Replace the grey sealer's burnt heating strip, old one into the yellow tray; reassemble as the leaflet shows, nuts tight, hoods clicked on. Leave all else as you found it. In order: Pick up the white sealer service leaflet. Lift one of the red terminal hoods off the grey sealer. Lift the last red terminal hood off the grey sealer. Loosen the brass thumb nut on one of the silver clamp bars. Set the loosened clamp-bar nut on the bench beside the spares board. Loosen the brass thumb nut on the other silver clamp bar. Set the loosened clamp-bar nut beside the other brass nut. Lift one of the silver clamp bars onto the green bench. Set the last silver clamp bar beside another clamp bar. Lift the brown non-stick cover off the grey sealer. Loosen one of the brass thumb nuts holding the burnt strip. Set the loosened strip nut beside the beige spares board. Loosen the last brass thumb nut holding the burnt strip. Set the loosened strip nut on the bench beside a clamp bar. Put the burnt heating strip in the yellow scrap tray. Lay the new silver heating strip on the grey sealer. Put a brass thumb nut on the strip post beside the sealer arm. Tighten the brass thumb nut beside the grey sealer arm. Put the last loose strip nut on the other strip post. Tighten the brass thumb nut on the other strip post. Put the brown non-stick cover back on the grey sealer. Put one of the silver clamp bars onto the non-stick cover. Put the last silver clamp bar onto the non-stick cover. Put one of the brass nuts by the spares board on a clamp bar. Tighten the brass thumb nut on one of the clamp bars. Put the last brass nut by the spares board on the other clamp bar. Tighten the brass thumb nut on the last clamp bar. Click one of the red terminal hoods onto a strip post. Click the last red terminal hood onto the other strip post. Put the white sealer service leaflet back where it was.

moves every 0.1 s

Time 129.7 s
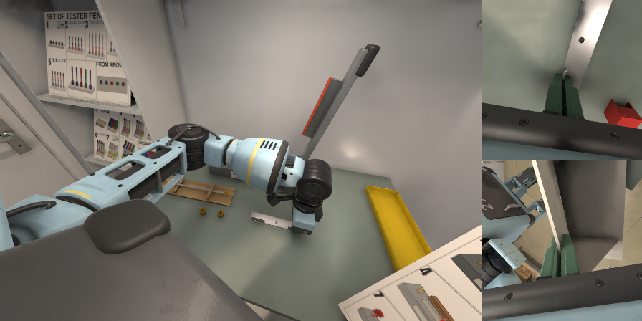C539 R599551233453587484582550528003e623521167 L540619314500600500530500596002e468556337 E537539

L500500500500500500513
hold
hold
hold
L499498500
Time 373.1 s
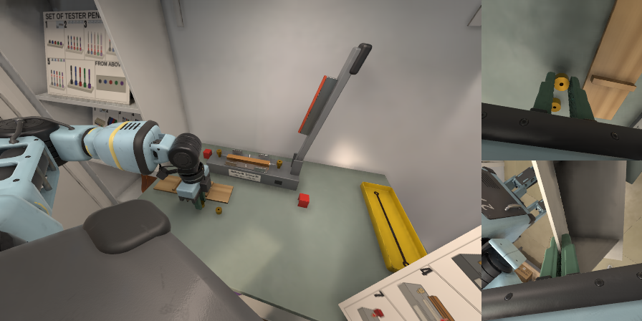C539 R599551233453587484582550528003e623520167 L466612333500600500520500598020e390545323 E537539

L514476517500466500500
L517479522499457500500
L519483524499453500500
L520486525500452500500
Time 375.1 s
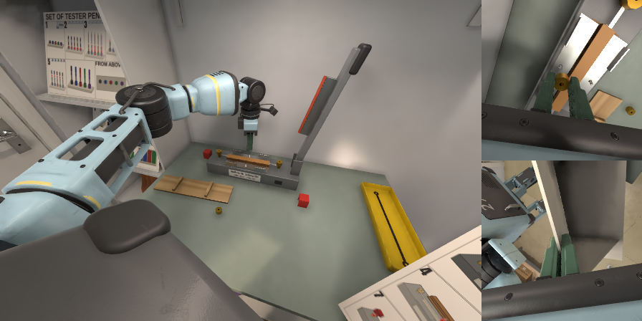C539 R599552233453587484582550528003e623521167 L508592387500600499500499400020e446535341 E537539

L502499503
hold
L499500500500500500500
L500502500
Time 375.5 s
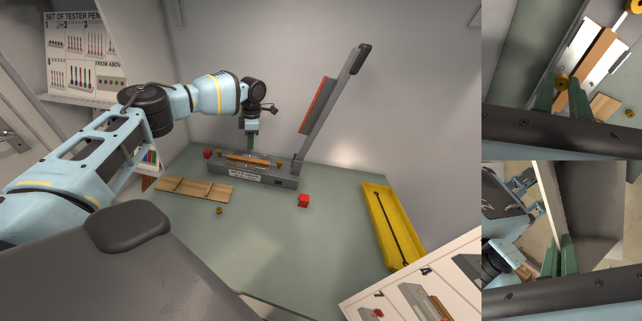C539 R599552233453587484582550528003e623521167 L508592388500600501501501400020e447535341 E537539

L500508500
L501513499
L500514499
L500511499
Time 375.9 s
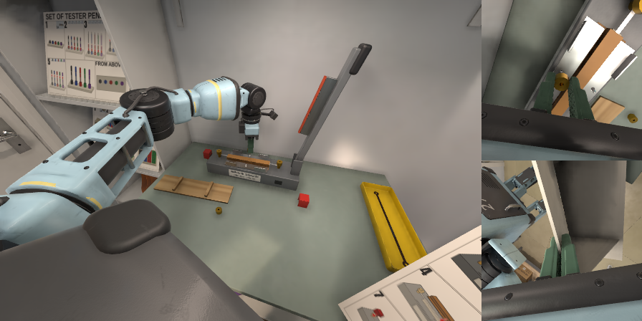C539 R599552233453587484582550528003e623521167 L509597387500600500501500400020e447537341 E537539

L500506500
hold
hold
hold
L500502500
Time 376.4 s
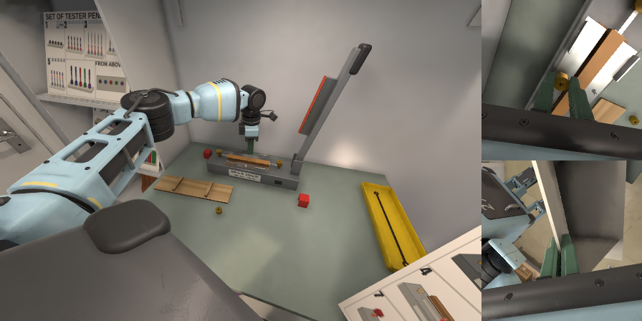C539 R599552233453587484582550528003e623521167 L509598387500600500501500400020e447538341 E537539

L500503500
L499504500
L499503500
L500502500
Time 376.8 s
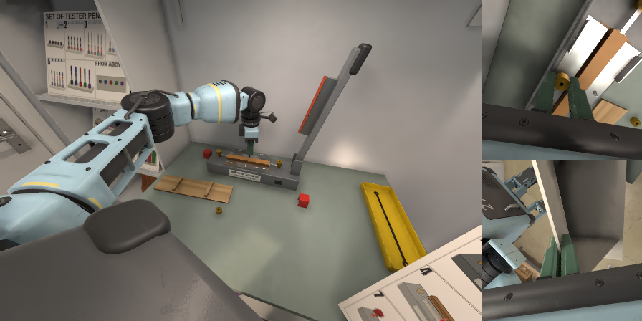C539 R599552233453587484582550528003e623521167 L509600387500600500501500400019e447539342 E537539

L500501500
hold
hold
L500501500
L500503500
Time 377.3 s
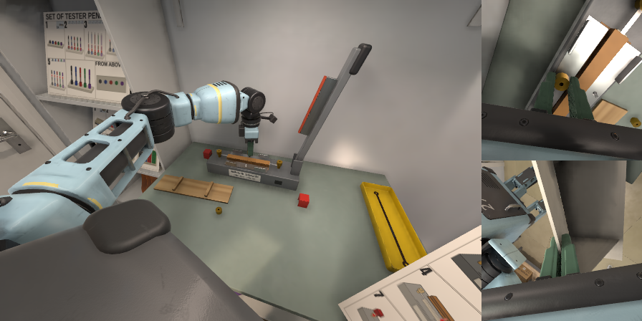C539 R599552233453587484582550528003e623521167 L509600387500600500501500400019e447539342 E537539

L500504500
L500503500499503500500
L500501500500519500500
L499501500501536500500e498499500
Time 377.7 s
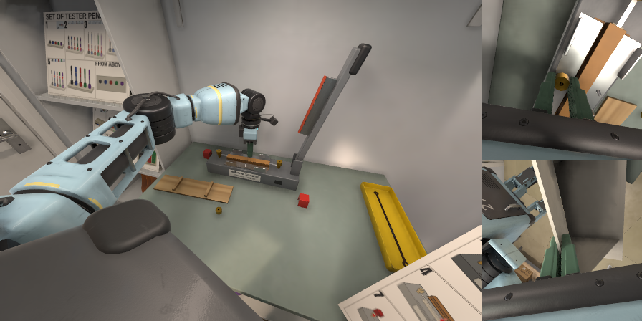C539 R599552233453587484582550528003e623521167 L509601387500600500481500402019e447540342 E537539

L499501501501547500500
L499501501501552500500
L499501501501555500500e499502500
L499501501501555500500
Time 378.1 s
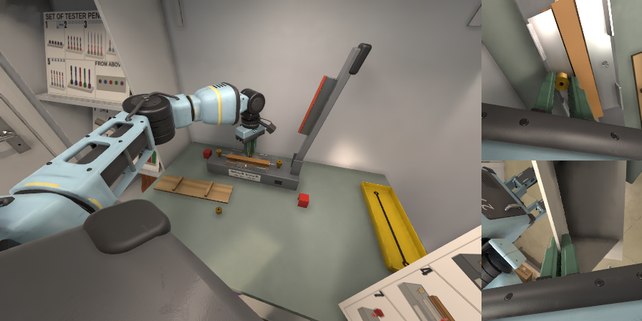C539 R599551233453587484582550528003e623521167 L509601387500600499417500444019e447540342 E537539

L500500501502555500500
L500500501502555500500e499499500
L500500502502555500500
L500500502502555500500
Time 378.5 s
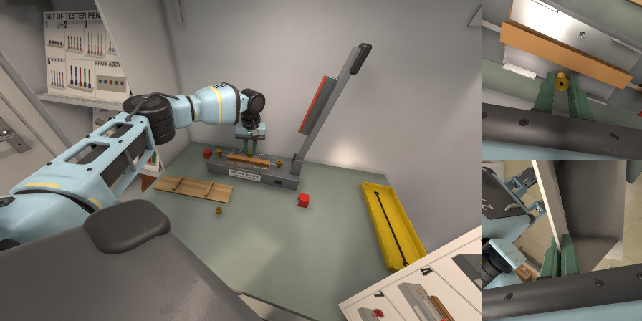C539 R599551233453587484582550528003e623521167 L508601387499600500403500523019e447540342 E537539

L500500502501555500500
L500500502501555500500e501499500
L501500501502555500500
L501500501502556500500
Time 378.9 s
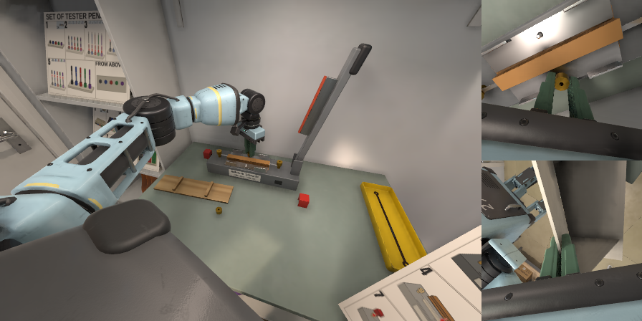C539 R599551233453587484582550528003e623521167 L508601387499600500451500587019e447541342 E537539

L501500501501555500500e500500500
L501500501501555500500
L501500501502555500500
L501500501502555500500e499500500
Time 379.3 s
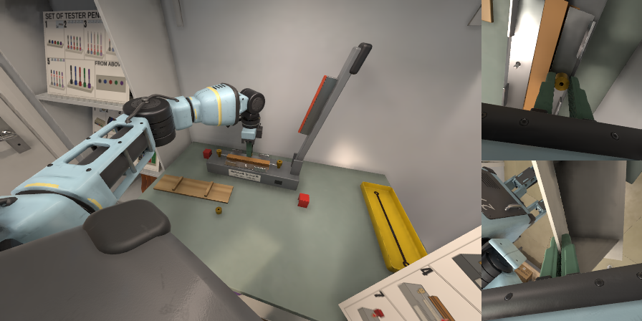C539 R599551233453587484582550528003e623520167 L508601387499600500531500595019e447541342 E537539

L501500500502556500500
L501500500502556500500
L501500500501556499500e499500500
L501500500501555499500
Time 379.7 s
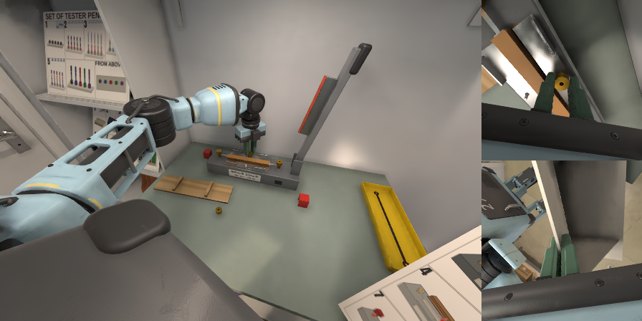C539 R599552233453587484582550528003e623521167 L508601387500600500591500541019e447542342 E537539

L501500500501555500500
L501500499501555500500
L500500499501551500500e498499500
L500500499501544500500
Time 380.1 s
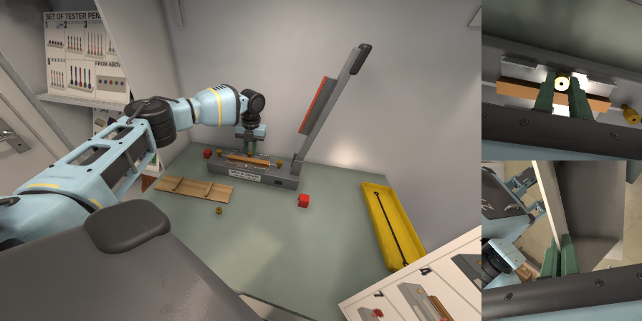C539 R599552233453587484582550528003e623520167 L509601387500600500594500465019e447542342 E537539

L500500499500527500500
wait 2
L500500499500500500500
hold
L500500499500500500510
hold
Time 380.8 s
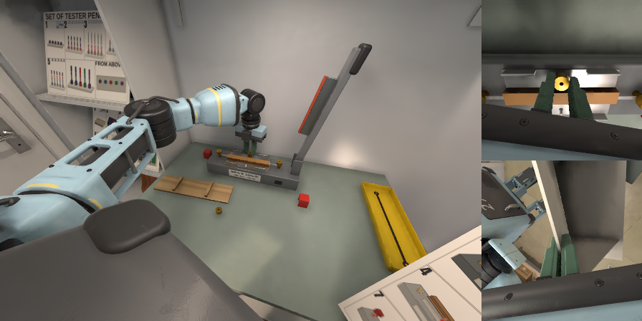C539 R599552233453587484582550528003e623521167 L509601387500600500587500450019e447542342 E537539

hold
hold
hold
hold
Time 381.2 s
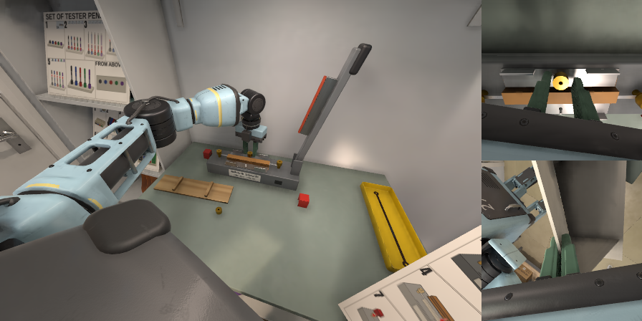C539 R599552233453587484582550528003e623521167 L509601387500600500587500450029e447543342 E537539

L499500501500496500500
L499500501500481499500
L500500500499464499500e499498500
L500499500499452500500
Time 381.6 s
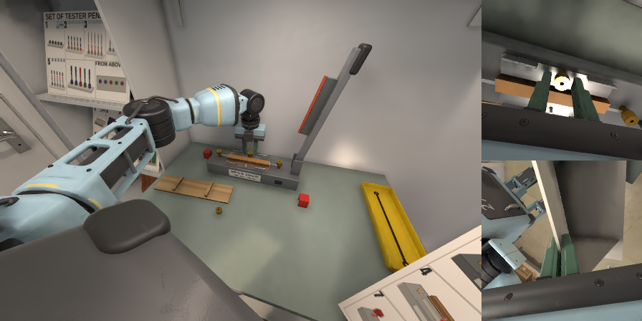C539 R599551233453587484582550528003e623521167 L509601387500600500599500486029e446542342 E537539

L500499500499447500500
L500500500499446500500e501497500
L499500500499445500500
L500499500499444500500
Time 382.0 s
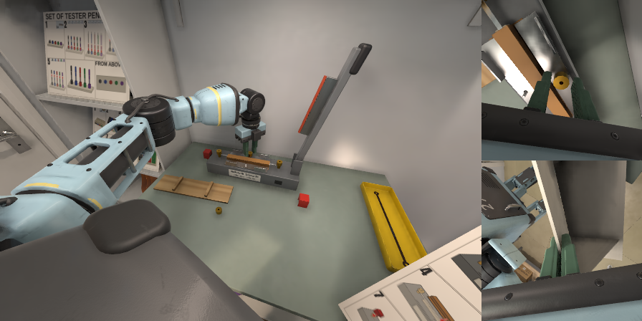C539 R599551233453587484582550528003e623521167 L508601387500600500578500563029e446541342 E537539

L499500500499445500500
L500500500499446500500e501498500
L500500500499445500500
L500499500500445500500
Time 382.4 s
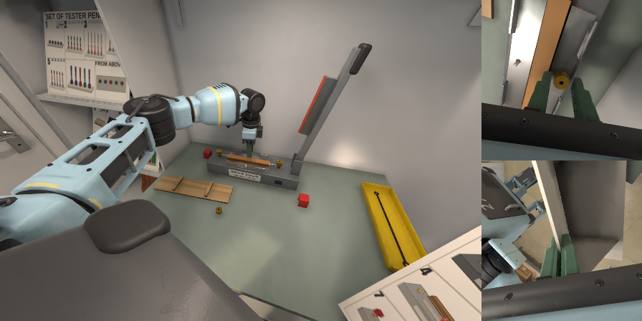C539 R599551233453587484582550528003e623521167 L508601387500600500506500600029e447541342 E537539

L499500500500444500500e499498500
L499500500499445499500
L500500500499446499500
L500500500499445500500e501497499
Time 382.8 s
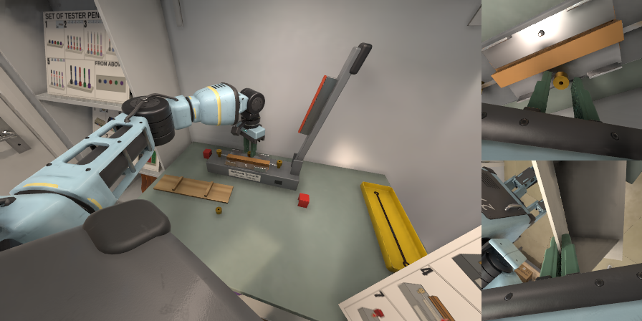C539 R599551233453587484582550528003e623520167 L508601387500600500431499572029e446541342 E537539

L500500500499445500500
L500499500499445499500
L499501499499445500500
L499500500499444500500e501496500
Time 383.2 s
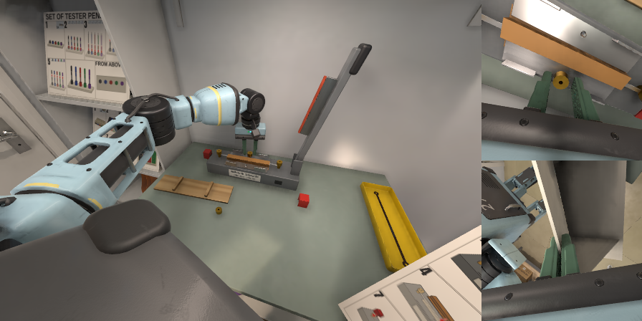C539 R599552233453587484582550528003e623521167 L508601387499600500400499498029e447541342 E537539

L500500500499445499500
L500499500499445499500
L500499500499444500500
L500500500499445500500e501497500
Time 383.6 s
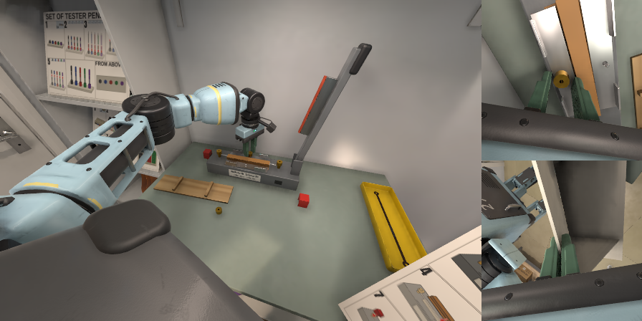C539 R599551233453587484582550528003e623521167 L508601387500600500434499424029e447540342 E537539

L500500500499446500500
L500499500500450500500
L500499500500456500500
L500500500500474499500
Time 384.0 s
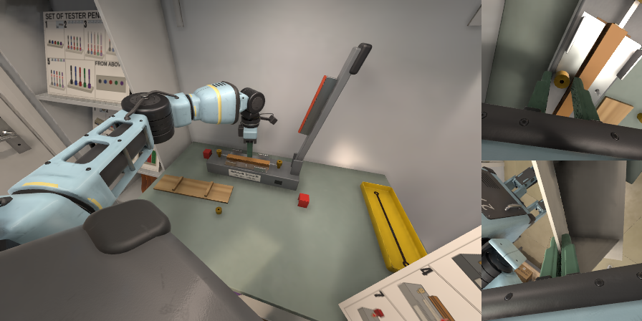C539 R599551233453587484582550528003e623520167 L508600387500600500498500400029e447539342 E537539

L500501500500491499500
hold
L500500500500500500471
hold
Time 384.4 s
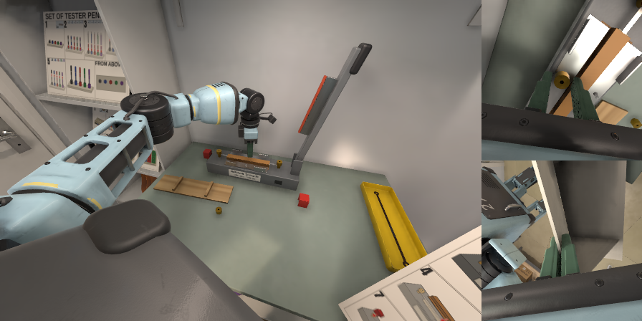C539 R599551233453587484582550528003e623520167 L508601387500600500501500400022e446539342 E537539

hold
hold
L500500500500503500500
L500500500500519500500e502497500
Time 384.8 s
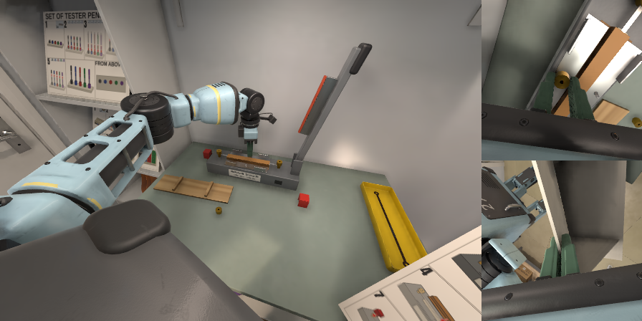C539 R599551233453587484582550528003e623521167 L508601387500600500496500400020e446539342 E537539

L500500500500537501500
L500500500501548501500
L500500500501553500500
L499500500501554500500e498500500
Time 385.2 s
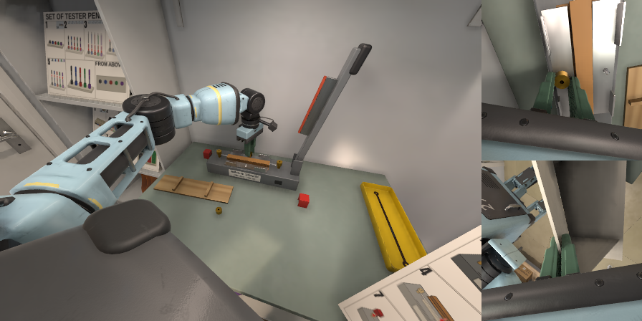C539 R599552233453587484582550528003e623521167 L508601387500600500430499428020e447540342 E537539

L499500500501555500500
L499500500501555500500
L499500500501555500500e499500500
L499500500501555500500
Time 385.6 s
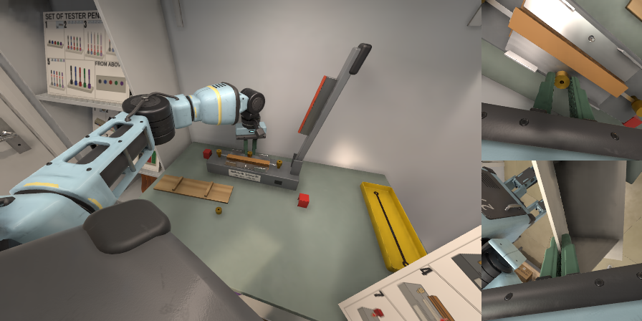C539 R599551233453587484582550528003e623521167 L508601387500600500400500502020e447540342 E537539

L499500500501555500500
L499500500501555501500
L499500500501555501500e500499500
L498500500501555501500
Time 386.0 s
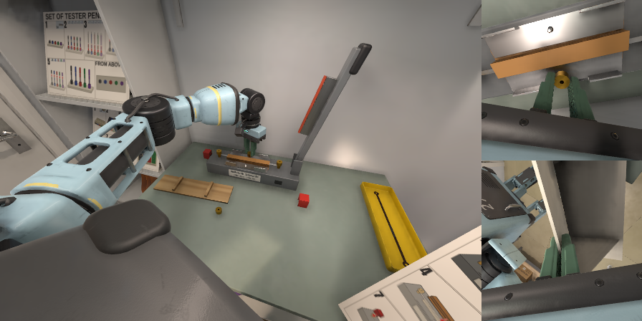C539 R599551233453587484582550528003e622520167 L508601387500600500434500575020e446541342 E537539

L498500500501555501500
L498500500501555501500e500500500
L498500500501555501500
L498500500502555500500
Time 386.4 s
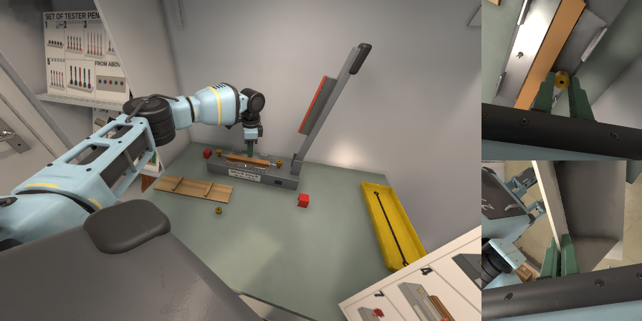C539 R599551233453587484582550528003e622520167 L508601387500600500511500599020e446541342 E537539

L498500500502555500500e497498500
L498500500502555501500
L498500501501555501500
L498500501501555501500
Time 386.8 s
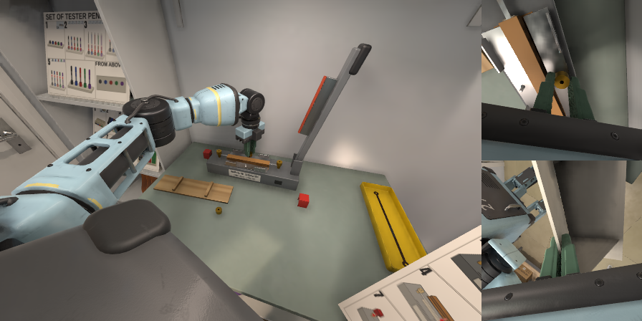C539 R599552233453587484582550528003e622521167 L508601387500600500581500559020e446542342 E537539

L499500501501555500500e500500500
L499500501501555500500
L499500501502555500500
L499500501502551500500e498499500
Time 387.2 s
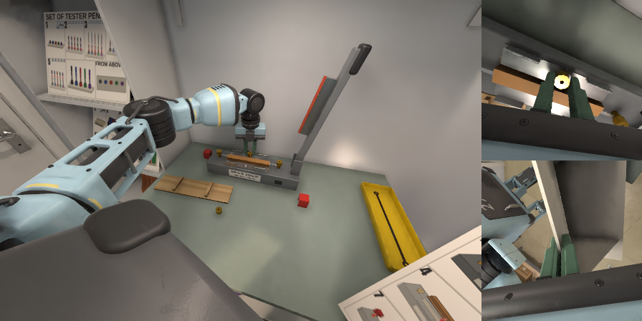C539 R599552233453587484582550528003e623521167 L508601387500600500598500481020e446542342 E537539

L499500501501544500500
L499500501501526500500
L499500501501509500500
hold
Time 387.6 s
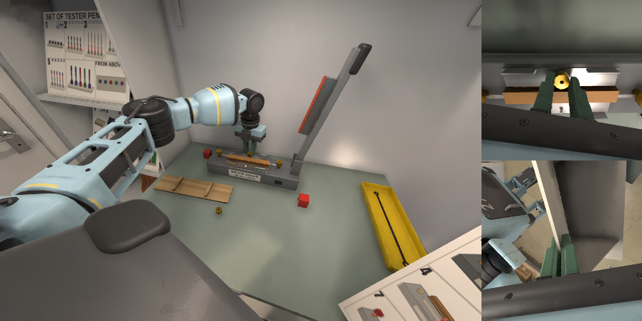C539 R599551233453587484582550528003e623521167 L508601387501600500587499450020e446542342 E537539

hold
L499500501500499501510
L499500501500499501509
hold
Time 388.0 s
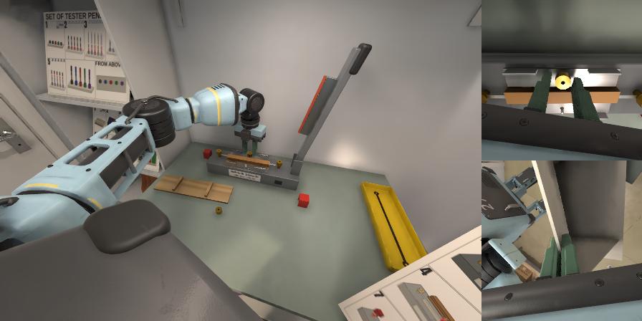C539 R599551233453587484582550528003e623521167 L508601387500600500587500451029e446542342 E537539

hold
L501500499500497500500
L500500499500481500500
L500500500500464500500
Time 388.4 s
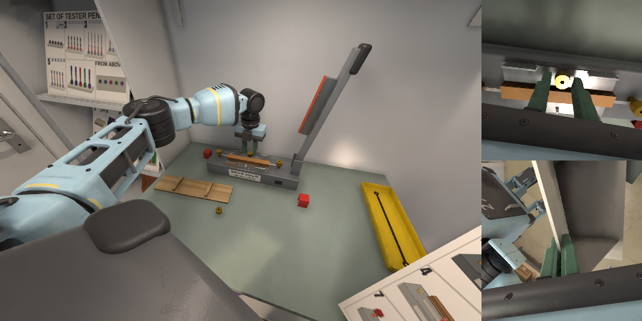C539 R599551233453587484582550528003e623521167 L508601387500600500595500469029e446542342 E537539

L500500500499453499500e501498501
L500500500499448499500
L500499500499445500500
L500500500499444500500e501498500
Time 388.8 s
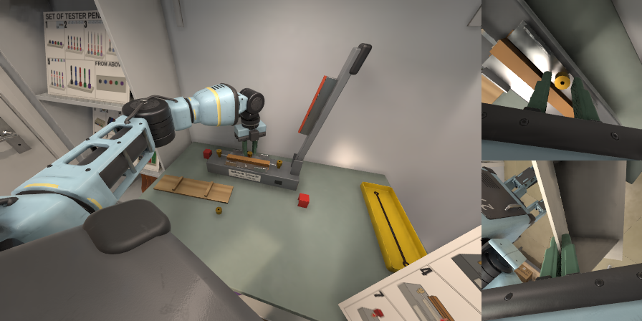C539 R599551233453587484582550528003e623521167 L508601387500600500589500545029e446542342 E537539

L500500500499444500500
L500500500499445500500
L500500500499445500500e500497499
L500500500499445500500
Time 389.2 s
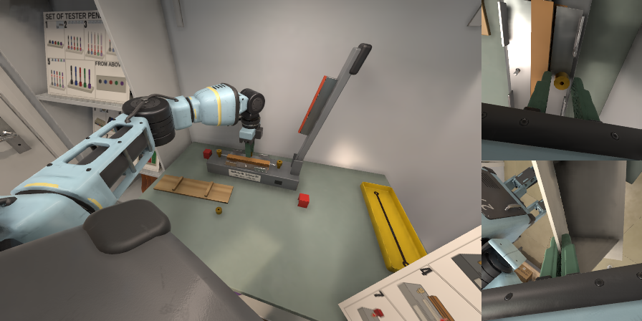C539 R599551233453587484582550528003e623521167 L508601387500600500527500596029e446541342 E537539

L500499500499445500500
L499500500499445500500
L499500500500445500500e499498500
L500500500500445499500
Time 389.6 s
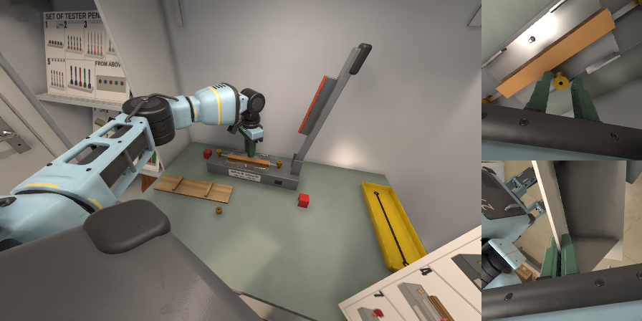C539 R599551233453587484582550528003e623521167 L508601387499600501447499585029e446541342 E537539

L500500500499445499500
L500500500499445500500e502499500
L500500500499445500500
L500499500499445499500e500496500
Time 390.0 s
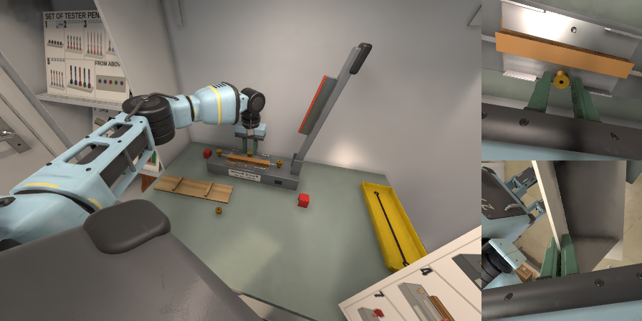C539 R599551233453587484582550528003e622520167 L508601387499600500402499519029e446540342 E537539

L499500500499444499500
L500500500499445500500
L500501500499446500500
L500500500499445500500e501497500
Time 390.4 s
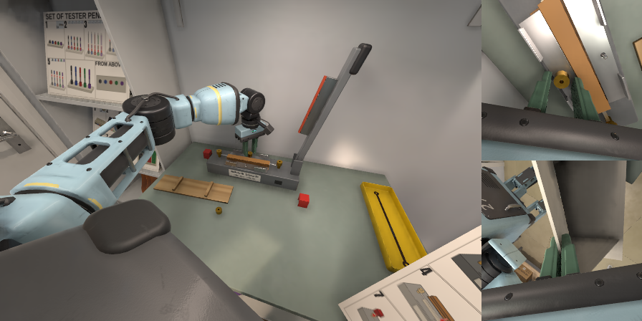C539 R599551233453587484582550528003e623521167 L508601387500600500420499441029e447540342 E537539

L499500500499445500500
L500499500500445499500
L500500500500449499500e498497500
L500500500499456500500
